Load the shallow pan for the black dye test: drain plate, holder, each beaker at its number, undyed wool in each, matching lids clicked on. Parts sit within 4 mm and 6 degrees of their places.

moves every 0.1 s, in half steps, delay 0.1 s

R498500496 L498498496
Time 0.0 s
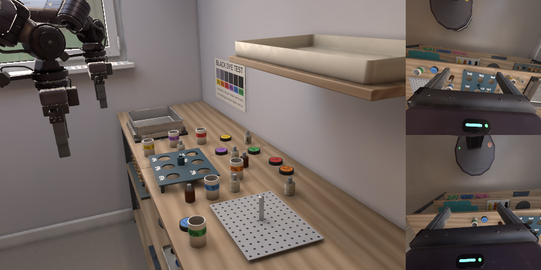C519 R422560425500600500463500593110e415473347 L417560518500600500464500593110e341483517

hold
L496498502
L492498506499496498500
L489496509498494496500
R497498499 L484496514498494495500
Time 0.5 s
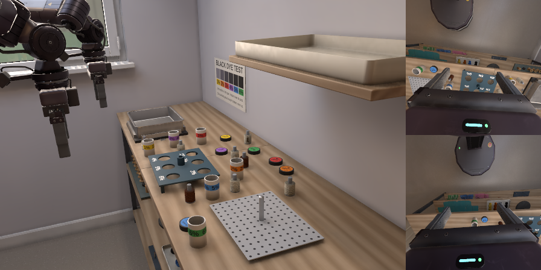C519 R422560425500600500463500593110e415473347 L416560519501600499462501592110e340484518

L481498517495494494500e475508507
L480500520493492494500e472510506
L477500522492490493500e467518510
L474504521492490493500e460524514
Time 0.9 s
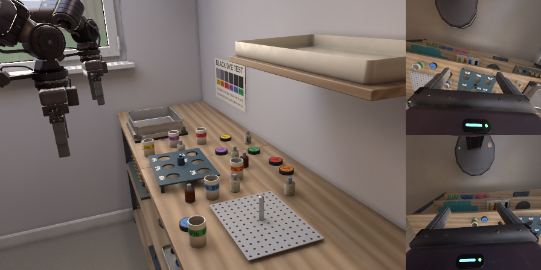C519 R422560425500600500463500593110e415473347 L412559523505600496458506590110e333486520

L473506519490490492500e459528516
L473510517487488491500e457536517
L475516512486490489500e455542518
L476522504484492490500e458548519
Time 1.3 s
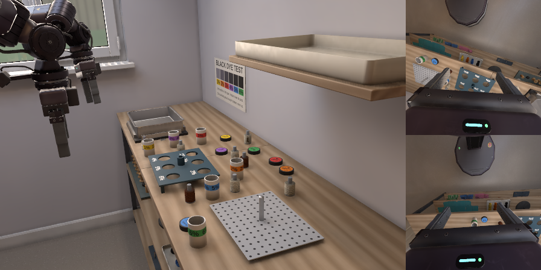C519 R422560425500600500463500593110e415473347 L406562528514598486450519585110e323493523

L481526498482494490500e463552521
L487530491482496489500e469560523
L495534480479500488500
L504536470476502487500
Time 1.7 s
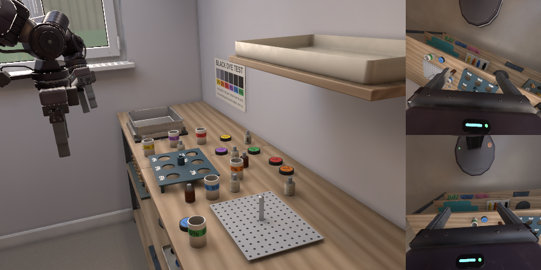C519 R422560425500600500463500593110e415473347 L403567528522594475449533580110e314506528

L514534463476504487500e494574525
L524532456478508486500e507576525
L535530447478510486500e519580527
L545526440478514486500e532576527
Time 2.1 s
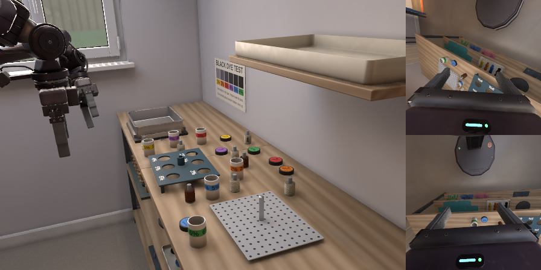C519 R422560425500600500463500593110e415473346 L407576519531584455458554573110e312523533

L552520430478518486500e546572528
L553516423481518487500e552570522
L553514419485518491500e564562519
L549514414488518497500e574544517
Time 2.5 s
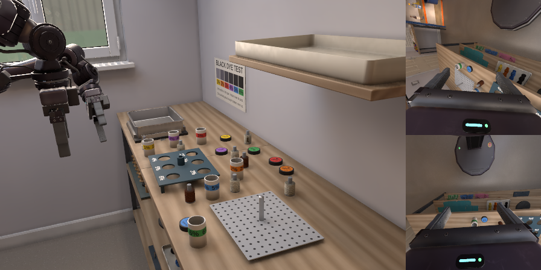C519 R422560425500600500463500593110e415473346 L418581506533573440472568568110e321539539

L549510410491520500500e582528511
L543510410495520502500e587518509
L536510411501520502500e586502505
L529512414505522502500e585492499
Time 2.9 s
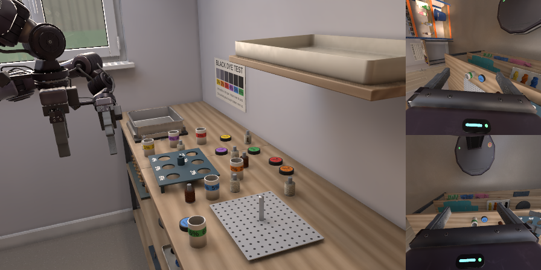C519 R422560425500600500463500593110e415473346 L430584485521569430484573567110e338546542

L521512420511522504500e587482493
L516514429515520504500e584468491
L512516440518518505500e579460486
L509518452521516503500e571452478
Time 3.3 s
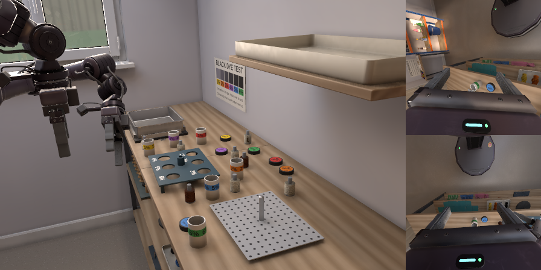C519 R422560425500600500463500593110e415473347 L435588468508575435493566575110e357542541

L506520464526514504500e566446476
L503522479528514503500e560444473
L505520491529510502500e552442470
L505518502529508502500e546440466
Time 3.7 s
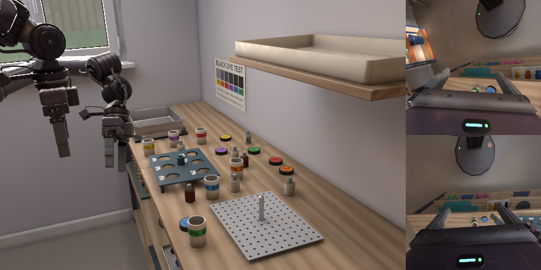C519 R422560425500600500463500593110e415473347 L437593462499587451501549587110e372530536

L505516511529506500500e537444466
L506514519530504497500e530444464
L505510526528502498500e522444466
L507506530526502499500e519448465
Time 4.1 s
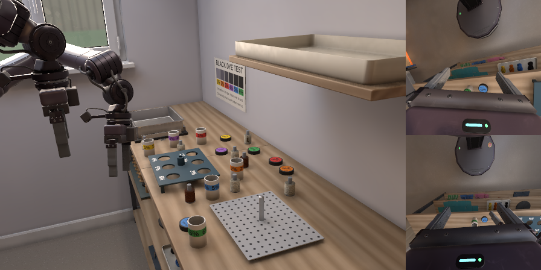C519 R422560425500600500463500593110e415473347 L438596465497596472504528596110e380517529

L508504532525500497500e516454467
L506500532523500498500e513460470
L505498531521500497500e510466474
L505496526516498497500e507472477
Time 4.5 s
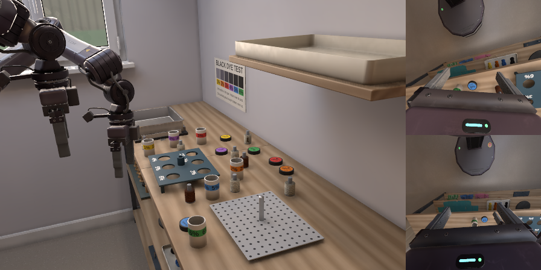C519 R422560425500600500463500593110e415473347 L440597473498599490505510599110e383506522

L504496523513498499500e504478480
L503496516511498499500e504484485
L501496511508500499500e504492489
Le502496495
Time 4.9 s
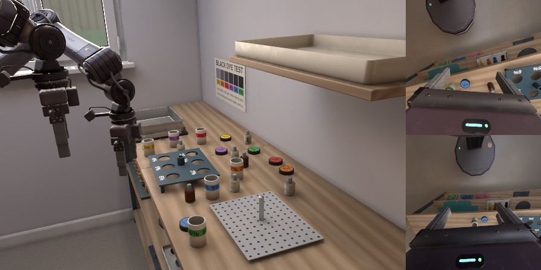C519 R422560425500600500463500593110e415473347 L441597477499600498503502600110e383501518

L498498501
hold
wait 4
L497498497
hold
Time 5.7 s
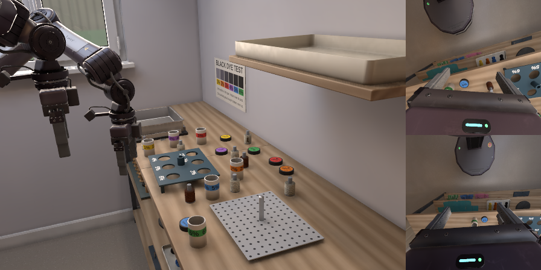C519 R422560425500600500463500593110e415473347 L441596478500600500504500600110e383500517

hold
hold
B504502499
B511506497
B520510494
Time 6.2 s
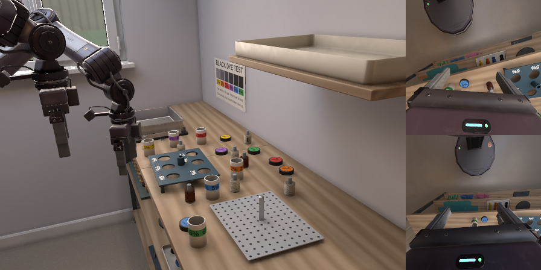C519 R422560425500600500463500593110e415473347 L441596478500600500504500600110e384500517

B529514492
B536518491
B541521489
B545523488
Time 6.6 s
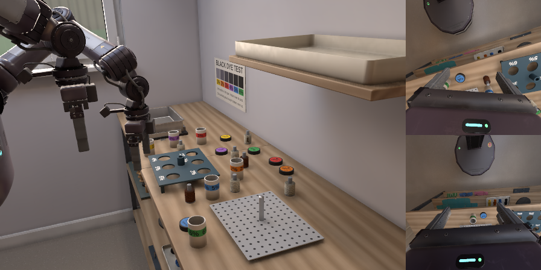C519 R432560433500600500466500594110e423473356 L452596485500600500506500600110e395501526

L495496498 B548524487
B548524487
B547523487
B545522488
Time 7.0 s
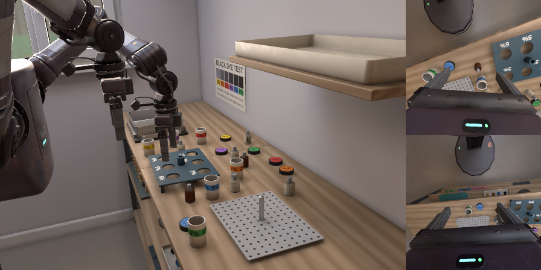C519 R446560446500600500469500595110e437473370 L469596497500600500510500600110e416500542

B541520489
B536518490
B530515492
B522511494
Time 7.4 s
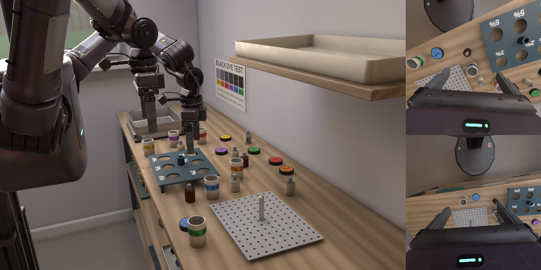C519 R464560460500600500473500596110e449473382 L489596510499600500514500599110e434500555

B513507496
hold
hold
hold
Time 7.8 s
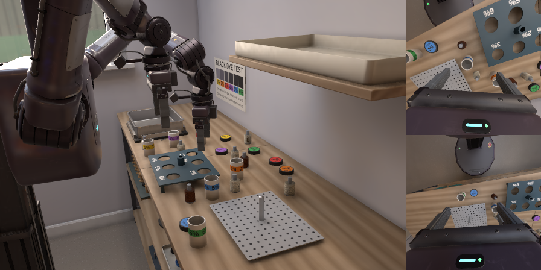C519 R470560464500600500474500597110e454473386 L495596514499600500515500599110e441500559

hold
hold
hold
hold
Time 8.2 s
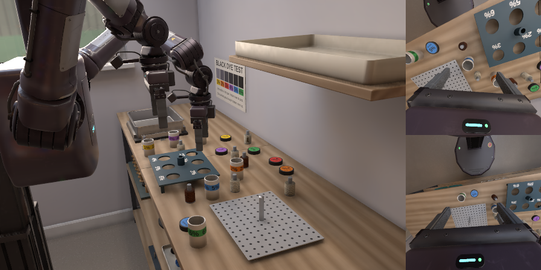C519 R469560463500600500474500597110e454473386 L494596513500600500515500599110e441500559

hold
hold
hold
hold
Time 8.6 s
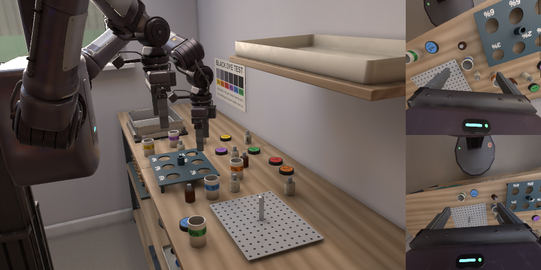C519 R469560463500600500474500597110e454473386 L495596513500600500515500599110e441500559

B501499500
hold
hold
hold
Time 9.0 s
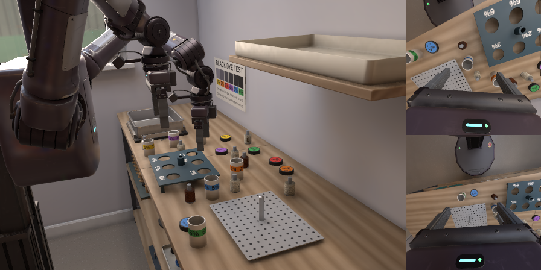C519 R470560463500600500474500597110e454473386 L495596513500600500515500599110e441500559

hold
hold
hold
hold
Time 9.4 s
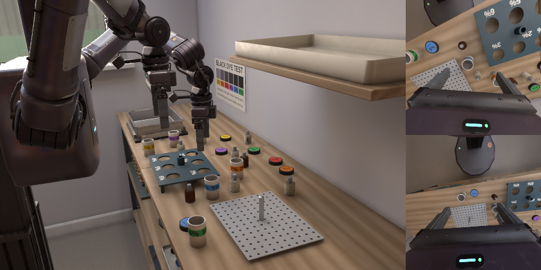C519 R469560463500600500474500597110e454473386 L495596513500600500515500599110e441500559

R499500498500540500460e531514501 L497500499500500500460
R497500499500580500460e560530501 L497498499500500500460
R497498499500594500460 L499498498500500500460
R499498498500594500500 L499498498500500500460
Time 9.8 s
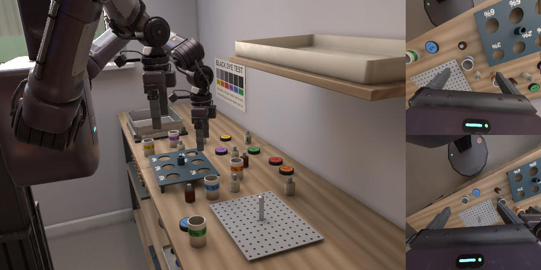C519 R469560463500600500504500600110e461476386 L495596513500600500515500599108e441500559

R497500499499592498460 L497498499500500500460
R496500500499594498462 L496498500500500500463
R497498499500594500500
R497498499500594500500e510506502
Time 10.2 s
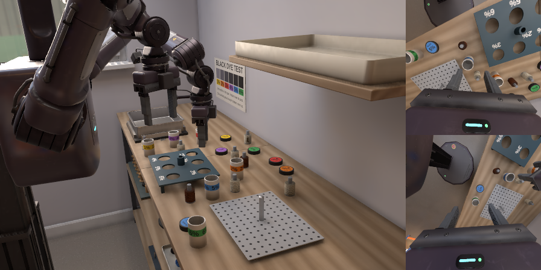C519 R470560463500600499576500565070e466479386 L495596513499600500515500599044e441500559

R497500499500594500500 L499500498
R497500499500594500500e510506502
R499500498500594500500
R497498499499594498500
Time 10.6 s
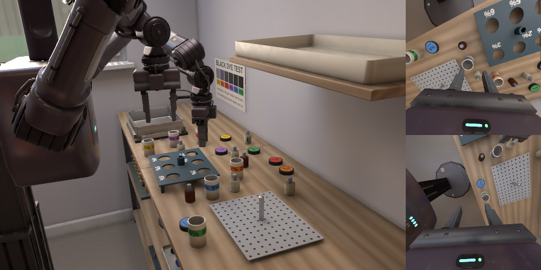C519 R470560463499600499600501498054e468481387 L495596513499600500515500599042e441500559

R497498499499594498500e498498501
R500502496500590500500e494496496
R512514479498566501500
R526528462497542503500 L502498495
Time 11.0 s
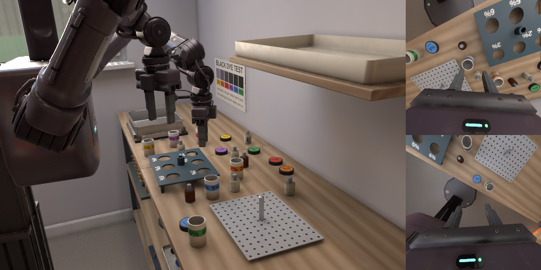C519 R470560462499600499576500435054e469481386 L495596513499600500515500599042e441500559

R535538451495536504500e512520473 L522504472501500497500
R538540448495536504500e505518472 L542510448499502494500
R540538447496534506500e508522470 L555514429499502492500
R538538448496534506500e505518472 L565516420499502492500
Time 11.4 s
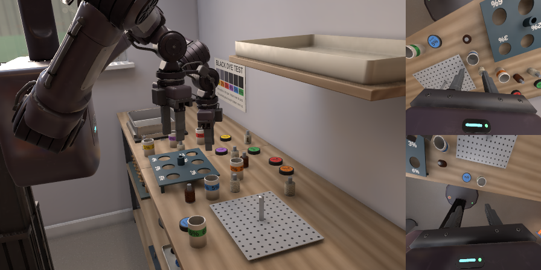C519 R479569452495600497555500416054e471486380 L502598506502600499516500599042e446501554

R536540448496536506500e499512474 L567518417499502492500
R536540448498536505500e504518474 L566520417499502492500
R537538450498536505500 L565522420498502490500
R538538452498536505500 L565526420499502489500
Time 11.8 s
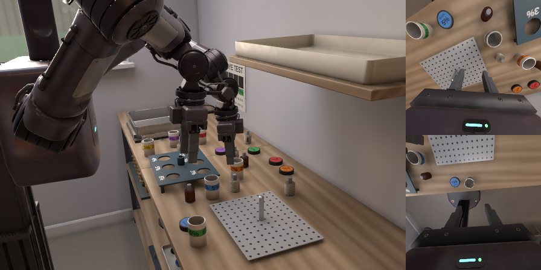C519 R488578440488599497530501404054e472490373 L517602487508600498517500599042e458505538

R538538452498536505500 L565532422498502490500
R538538452498536505500 L563536425498502490500
R536538453499536507500 L549542443499502492500
R537538455499534507500 L532544464499502492500e520560458
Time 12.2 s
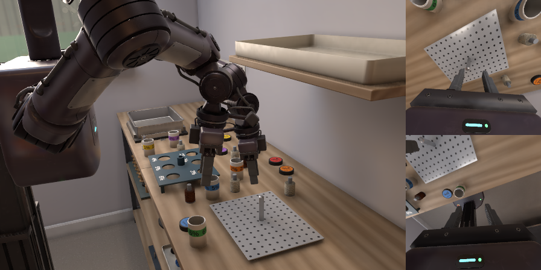C519 R497587429483598500501501400054e474498366 L532610469514599497519500598042e466514520

R537538455498534505500 L515530484e513548485
R537538457500536504500 L502512499e506526495
R537538457502536505500
R537538455502536505500
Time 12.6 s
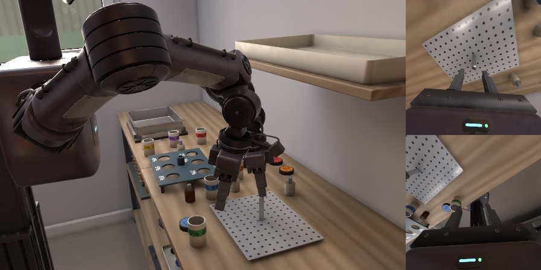C519 R505595420478598505478500403054e474505360 L535616466517599497519500598042e469523515

R538538452501536506500
R538538454502536505500
R539536456504536505500e504538485
R539536456502536505500e507544486
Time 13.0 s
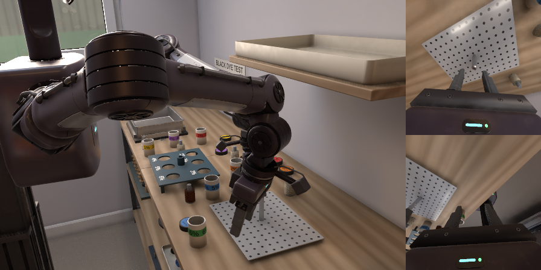C519 R515605408476596515448500415054e475512356 L535616466517598497519500598042e469523515

R539538456502536505500e508544490
R537536457503534503500
R532530464503528503500
R522522475503522501500e509528500
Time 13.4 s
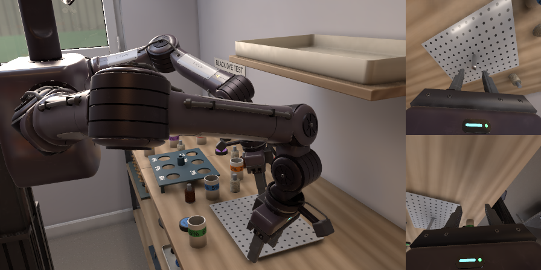C519 R524614398477594524427500431054e475521352 L535616466517598497519500598042e469523515

R510510489
R501500497500502500500
R498496501500500500500
R496498502
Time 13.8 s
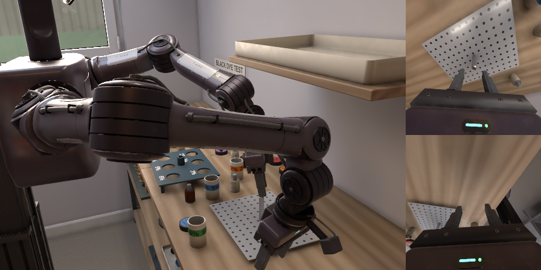C519 R527616395478594527422500437054e475525351 L535616466517598497519500598042e469523516

hold
hold
R496496502 L497500503
R495496502 L495500504
R495496504
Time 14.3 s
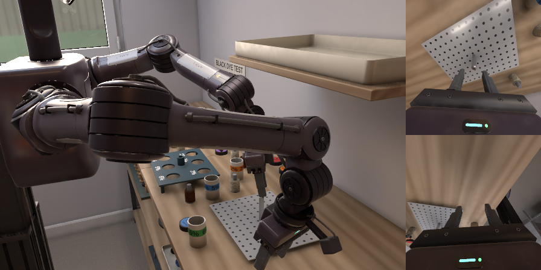C519 R527616395478594527422500437054e475525351 L535616466517598497519500598042e469523515

hold
hold
hold
L498506501
L499514503500498500500
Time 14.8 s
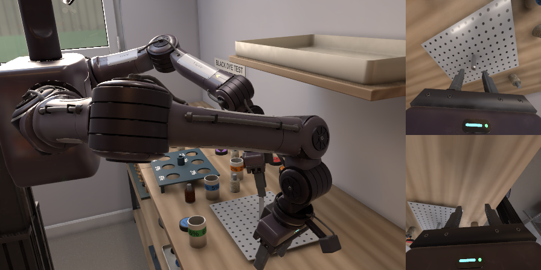C519 R527616396478594527422500437054e475525351 L535616466517598497519500598042e469523516

L497526503
L496536502
L498546501
L499548503
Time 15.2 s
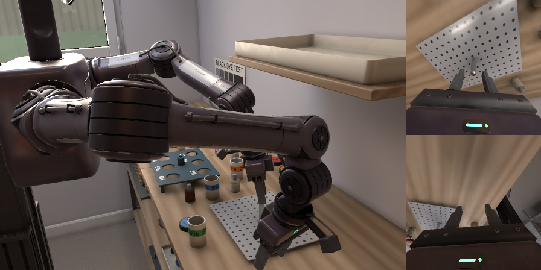C519 R527616396478594527422500437054e475525351 L535623466517599497518500598042e470527515

L496536502
L496518502e503528497
hold
hold
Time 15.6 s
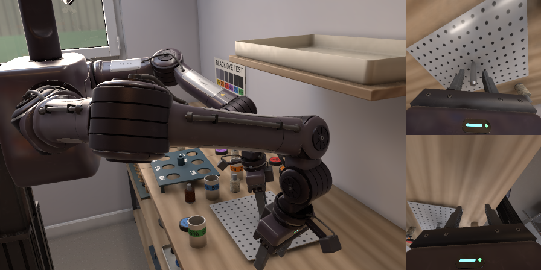C519 R527616396478594527422500437054e475525351 L535630466517599497518500598042e471533514

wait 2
L496498502500500500460
L496498502500500500460
L496498502500500500460
L496498502500500500464
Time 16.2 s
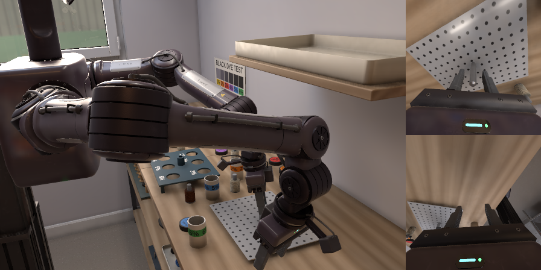C519 R527616396478594527422500437054e475525351 L535630466517599497518500598042e471534515

hold
hold
L496492502
L496480502
